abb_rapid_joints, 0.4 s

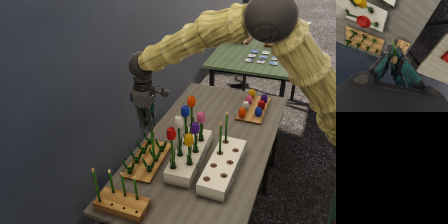R joints 146 -9 -36 100 31 -59 -26, 705 -446 361, 1 0 -100, 32 95 1, 8. Torso joints 618. Base. Camera 619 574 1043, 1 -85 -53, -100 3 -5
MoveAbsJ [145.7,-8.9,-35.8,100.3,30.9,-58.5,-26.0], vmax, fine, tool0;
g_MoveTo 8.3;
Set_torso [617.5];
Set_base [0.0,0.0,0.0];

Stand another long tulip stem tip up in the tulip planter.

MoveAbsJ [150.7,-7.0,-38.6,111.4,29.2,-52.5,-33.0], vmax, fine, tool0;
g_MoveTo 0.0;
